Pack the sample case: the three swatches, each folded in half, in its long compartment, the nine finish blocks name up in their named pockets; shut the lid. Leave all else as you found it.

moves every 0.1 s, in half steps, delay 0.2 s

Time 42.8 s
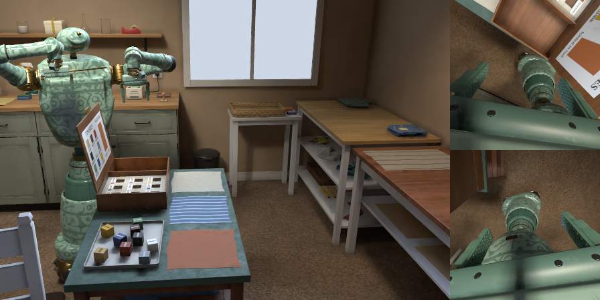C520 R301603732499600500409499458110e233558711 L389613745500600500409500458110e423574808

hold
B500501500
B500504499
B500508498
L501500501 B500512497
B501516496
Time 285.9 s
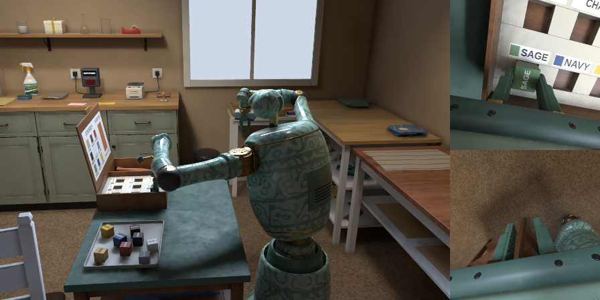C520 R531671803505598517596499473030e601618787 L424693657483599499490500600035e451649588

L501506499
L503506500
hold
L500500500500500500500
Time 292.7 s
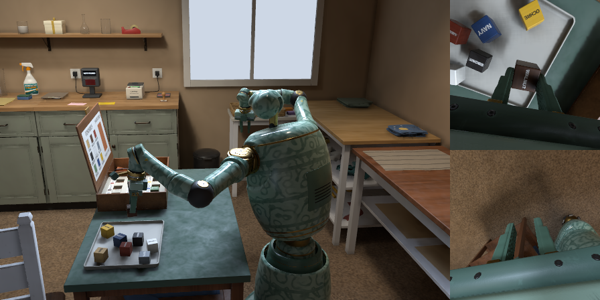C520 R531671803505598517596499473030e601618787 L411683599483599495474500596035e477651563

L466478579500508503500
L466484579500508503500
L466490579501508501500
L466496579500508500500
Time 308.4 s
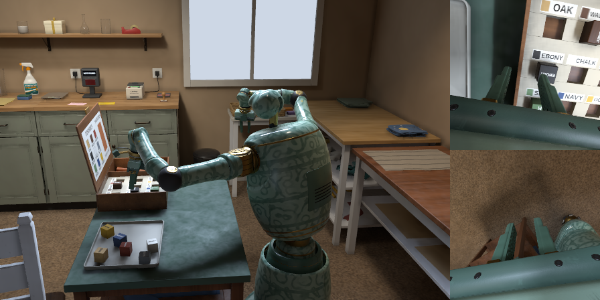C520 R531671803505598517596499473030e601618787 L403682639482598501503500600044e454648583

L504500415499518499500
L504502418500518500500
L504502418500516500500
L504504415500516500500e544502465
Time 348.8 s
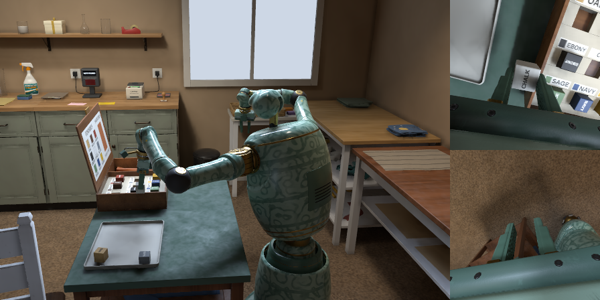C520 R531671803505598517596499473030e601618787 L412678638483599498485500599035e455648582

L475500579500504500500
L475504579501504501500
L476512578
L478520574
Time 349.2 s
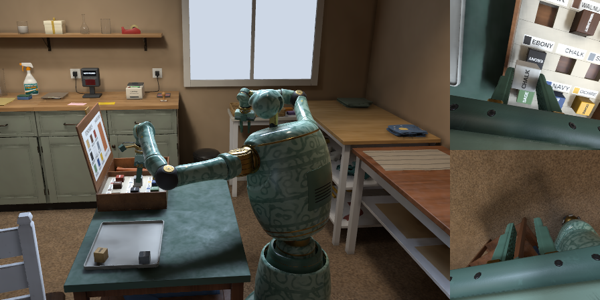C520 R531671803505598517596499473030e601618787 L407679655484599498489500599035e445651598

L481528560
L485534543
L490534528
L495530515
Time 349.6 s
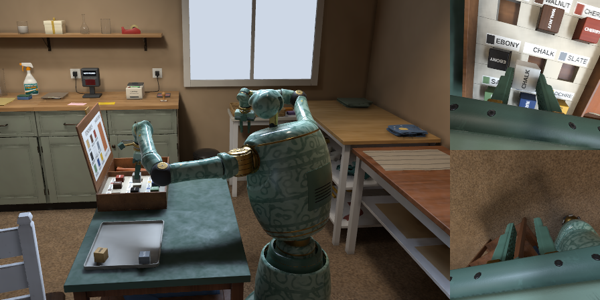C520 R531671803505598517596499473030e601618787 L402684670483599498490500600035e441655610

L498518507
hold
hold
hold
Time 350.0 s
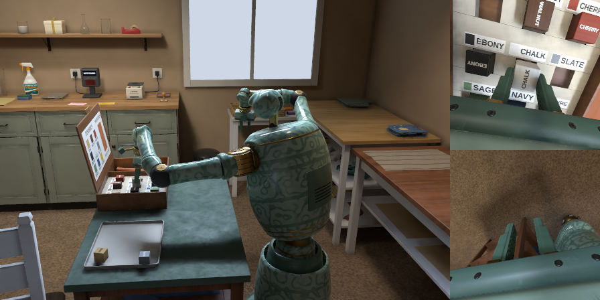C520 R531671803505598517596499473030e601618787 L401689673483598498490500600035e440657612

hold
L501500499
L501502499
L500506500
L500508500
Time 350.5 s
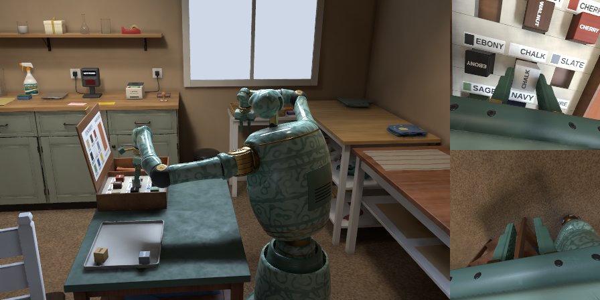C520 R531671803505598517596499473030e601618787 L401690673483598499490500600035e440657612

L501508499
L501508499
L501508499
L501508499
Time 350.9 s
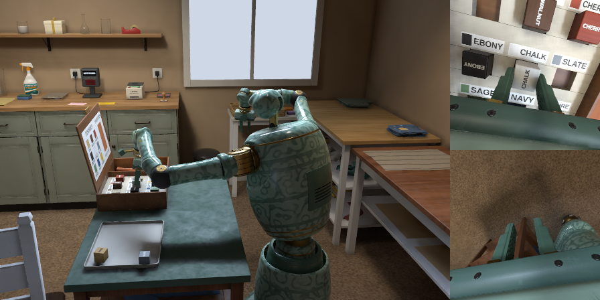C520 R531671803505598517596499473030e601618787 L401692673483598498490500600035e441658611

L501508499
L500508500
L500508500
L501510499
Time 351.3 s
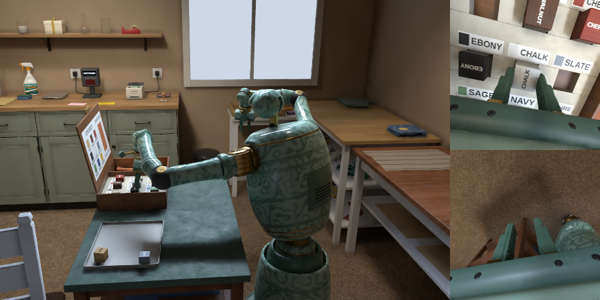C520 R531671803505598517596499473030e601618787 L401694673483598499490500600035e441659611

L501498499
hold
hold
hold
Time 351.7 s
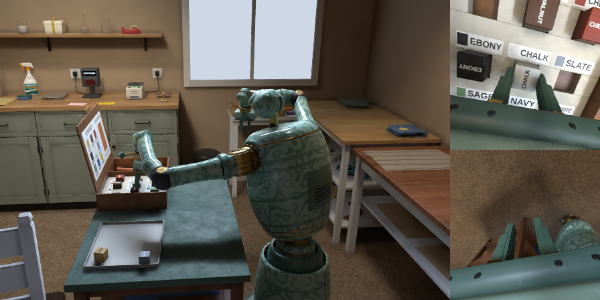C520 R531671803505598517596499473030e601618787 L401695673483598499490500600035e441659611

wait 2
L500498500500500500510
L501498499500500500509
L501498499
L501484499
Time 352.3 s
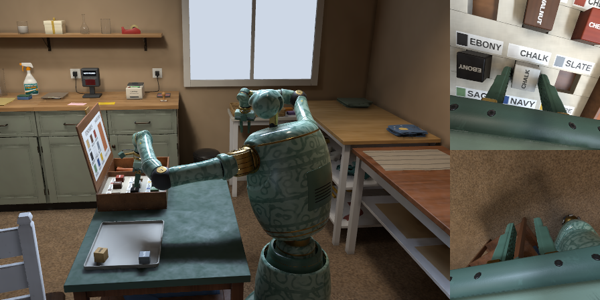C520 R531671803505598517596499473030e601618787 L401694673483598498490500600045e441659611

L501464499
L505452482
L511448458
L516460437
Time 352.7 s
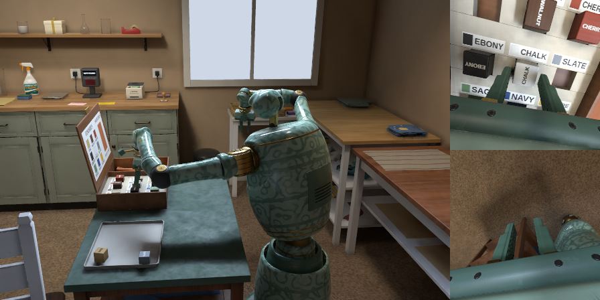C520 R531671803505598517596499473030e601618787 L401688672483598499490500600044e441656610

L519478429
L521490422
L521494419
L521494416
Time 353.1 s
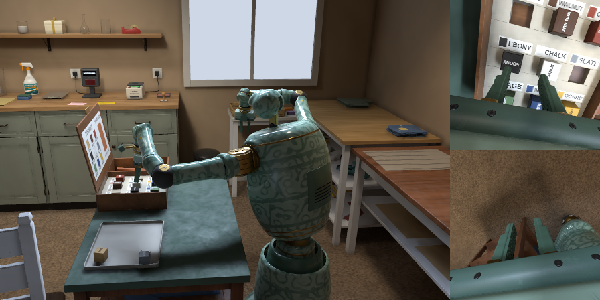C520 R531671803505598517596499473030e601618787 L405682657482598499490500600044e446652596

L523496415
L523498415499502499500
L523498415
L521498416
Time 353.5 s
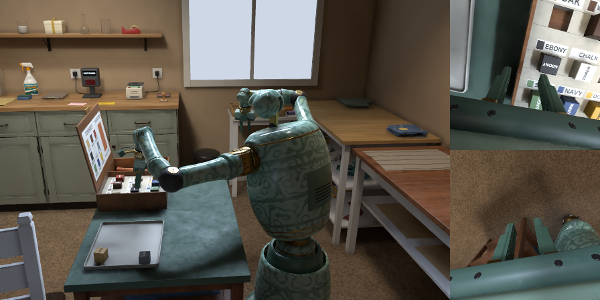C520 R531671803505598517596499473030e601618787 L409682639482598499491500600044e456647580

L523500415
L524500416
L523500415
L521500416e566494459
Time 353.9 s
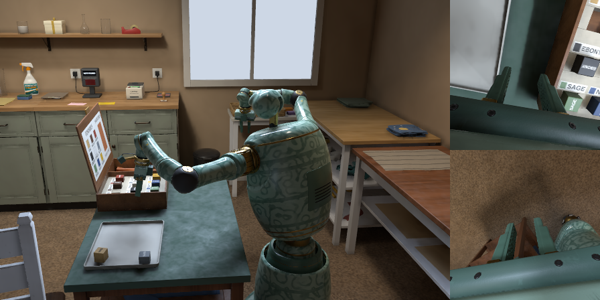C520 R531671803505598517596499473030e601618787 L414682621482598498491500600044e470642568

L521502416e563502465
L523502415e565502468
L524502416500502500500e562504473
L523504418e558508477
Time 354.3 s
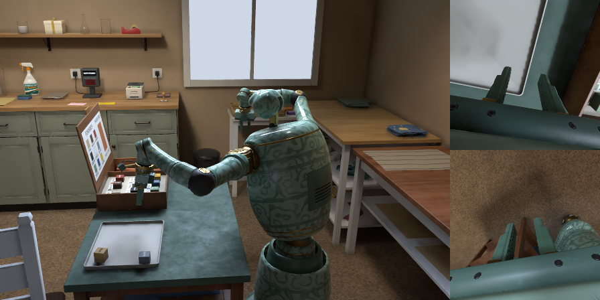C520 R531671803505598517596499473030e601618787 L418682602482598499491500600044e485641559

L521504416e553510481
L521504416e549514485
L523506418499500499500e546516488
L521506419e543516491
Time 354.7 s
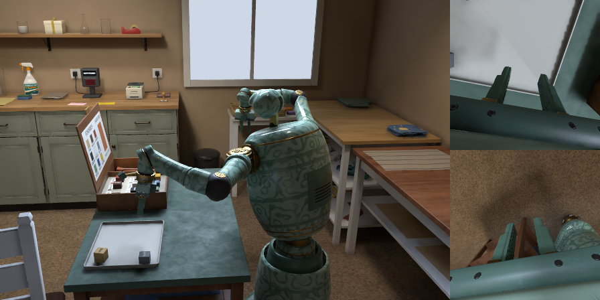C520 R531671803505598517596499473030e601618787 L423683584482598499493500600044e498644555

L521506419e539516492
L521508422500500500500e533518495
L522508423e531520496
L521510422e527522497
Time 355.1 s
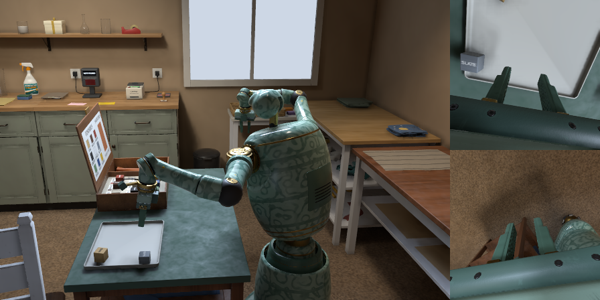C520 R531671803505598517596500473030e601618787 L427685566483598499493500600044e506648553

L519514423e523522498
L519522429e518526500
L517532439e514530501
L512534457e508526500
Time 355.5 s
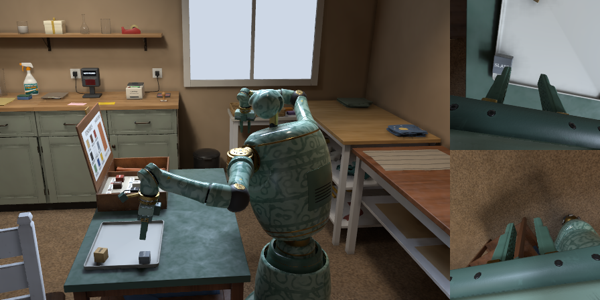C520 R531671803505598517596499473030e601618787 L432689550483598499493499600044e511653553

L507530475e504524502
L503520489
L502508496500502500500
hold
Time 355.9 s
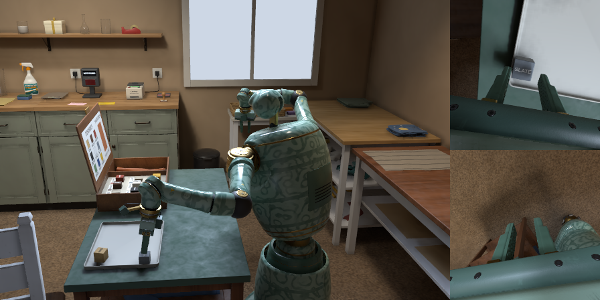C520 R531671803505598517596499473030e601618787 L433695543483598499493500600044e513657553

hold
L497510500497498500500
L496520498
L497528500500498500500
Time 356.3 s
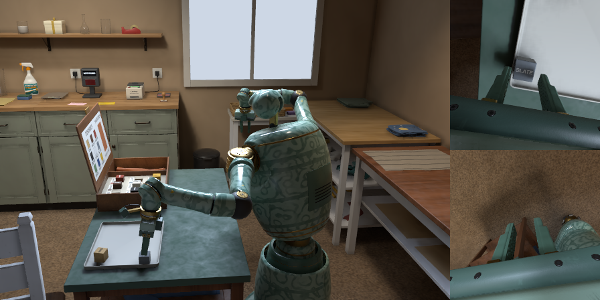C520 R531671803505598517596499473030e601618787 L433696543483598498493500600044e513659553

L500530500
L501524499
L500516500
hold
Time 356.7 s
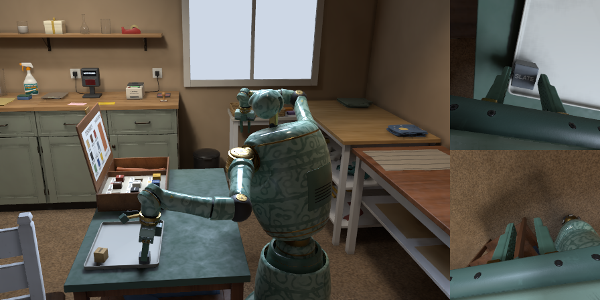C520 R531671803505598517596499473030e601618787 L433702543483598498492500600044e513662554

hold
hold
L501500499500500500482
hold
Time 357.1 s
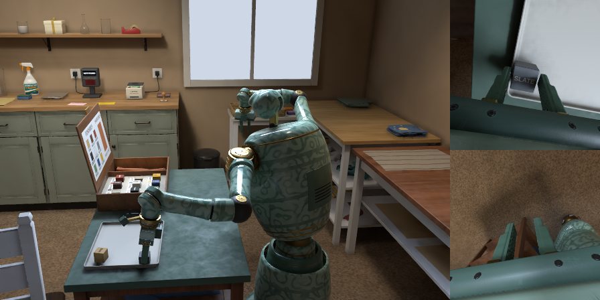C520 R531671803505598517596499473030e601618787 L433703543483598498492500600044e513662554

hold
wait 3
L501480499e500498500
L501458501
L498436510
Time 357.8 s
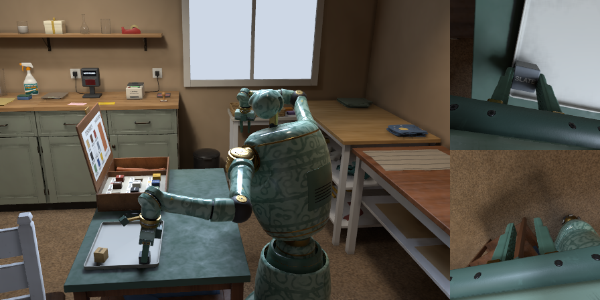C520 R531671803505598517596499473030e601618787 L433702543483598498492500600035e513662554

L495426521
L491440538e490458498
L489460550e489474499
L487474557e487476501
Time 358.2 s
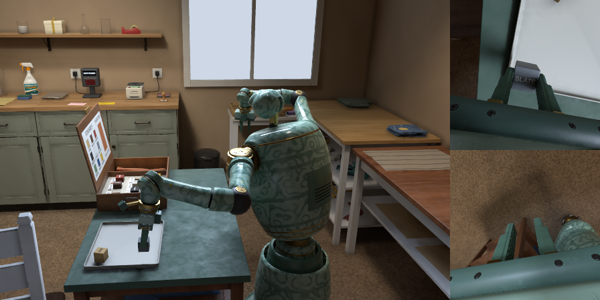C520 R531671803505598517596499473030e601618787 L432688548483598498492501600035e511652553

L486480562e483476502
L484482566e480480502
L482484573e476478503
L483486577e471478504
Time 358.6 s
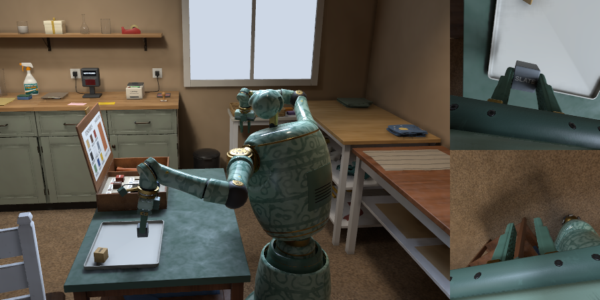C520 R531671803505598517596499473030e601618787 L428683561483599498492501600035e508647553

L482488578e466480507
L480488583e461480508
L480490585501498501500e457480512
L480492585e451482515
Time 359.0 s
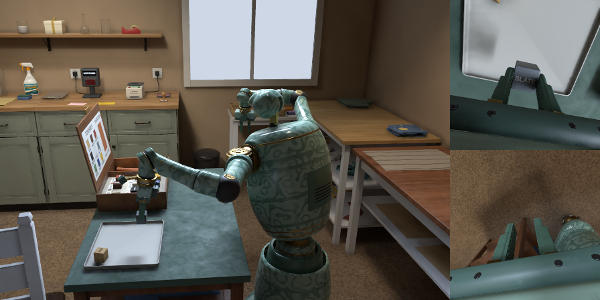C520 R531671803505598517596499473030e601618787 L424680579483599498492501600035e500642555

L480492588e444486518
L480492588e441488521
L480494588e438492527
L480496588e433498531
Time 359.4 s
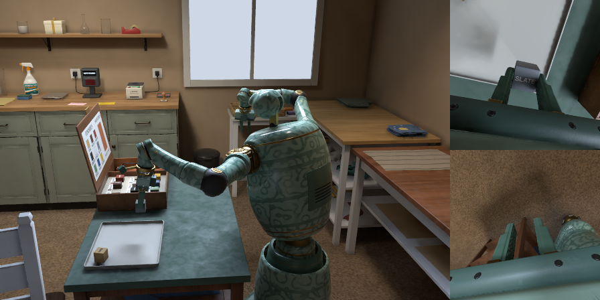C520 R531671803505598517596499473030e601618787 L420679598483598498491500600035e488638558

L482498587e433504533
L480496585e432512538
L482498581
L482498581
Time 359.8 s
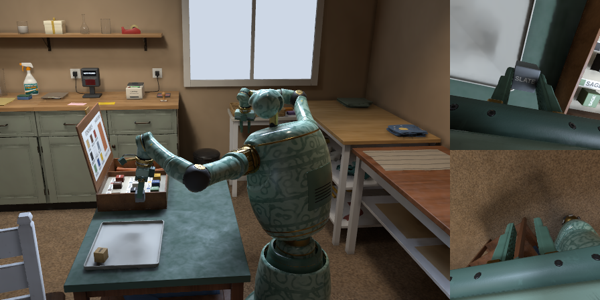C520 R531671803505598517596499473030e601617787 L416678617483599498491500600035e473639566

L482500578
L482498581
L482498581500498500500
L482500578
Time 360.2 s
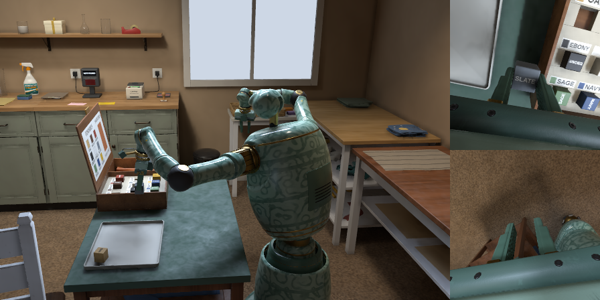C520 R531671803505598517596499473030e601617787 L412678635483599498491500600035e459645578

L482500578
L483498580500500503500
L482500584e461516576
L480502585e465500578
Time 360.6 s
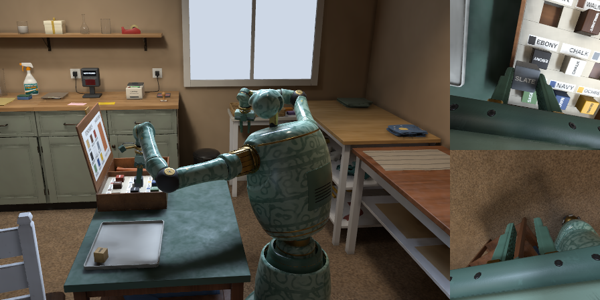C520 R531671803505598517596499473030e601617787 L408678653483599498490500599035e447653594

L480502585e471494575
L482504584e476498575
L483508583
L483512577
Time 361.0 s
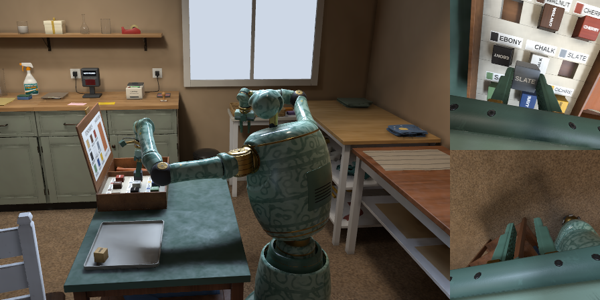C520 R531671803505598517596499473030e601618787 L404679669483599497490501599035e441653607

L485516570
L486522556
L489530542
L493534528
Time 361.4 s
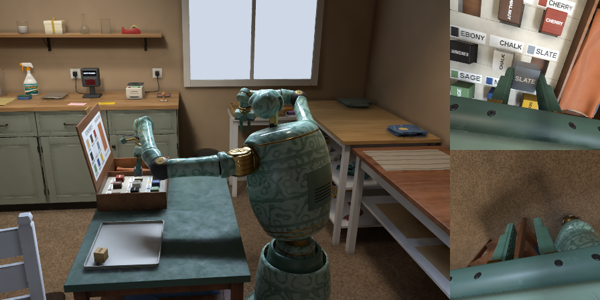C520 R531671803505598517596499473030e601618787 L400683687483599497490501599035e438655627

L496532517
L498520507
hold
hold
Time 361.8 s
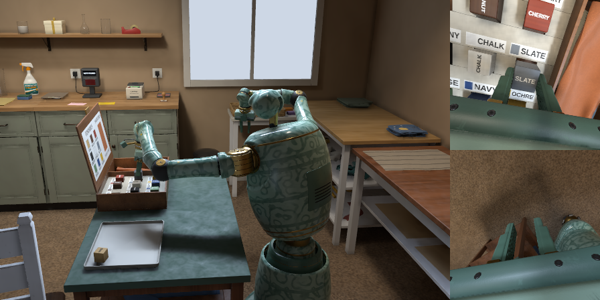C520 R531671803505598517596499473030e601618787 L399689692483598498490500599035e438659631

hold
hold
L501502499
L501504499
L500506497
